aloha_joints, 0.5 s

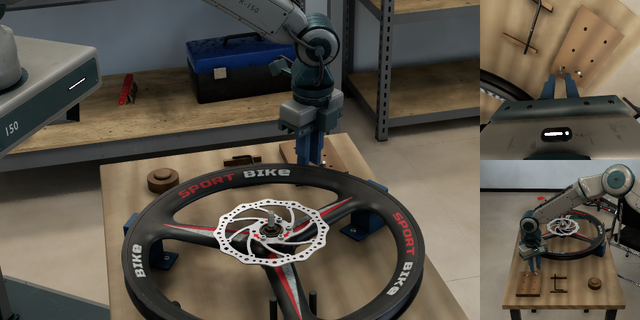R joints 10 63 33 74 -34 56 -129, 670 100 47, -5 1 -100, 37 93 -1, 20. Torso joints 556. Camera 1099 -1018 745, -39 77 -50, 90 42 -5
[0.168, 1.098, 0.582, 1.284, -0.600, 0.985, -2.250, 0.18, 0.556]

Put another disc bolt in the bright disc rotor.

[0.168, 1.130, 0.578, 1.254, -0.569, 0.994, -2.211, 0.15, 0.556]
